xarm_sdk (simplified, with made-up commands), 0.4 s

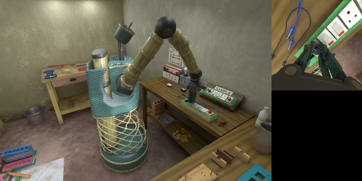R 613 -248 819, -1 0 -100, -63 -78 0, 22. Base. Camera 87 -1261 1444, 5 89 -44, 100 -8 -4
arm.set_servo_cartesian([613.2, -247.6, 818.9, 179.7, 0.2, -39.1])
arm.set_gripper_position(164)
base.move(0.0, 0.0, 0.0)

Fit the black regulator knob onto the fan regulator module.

arm.set_servo_cartesian([613.4, -247.4, 800.2, 179.8, 0.1, -39.1])
arm.set_gripper_position(67)
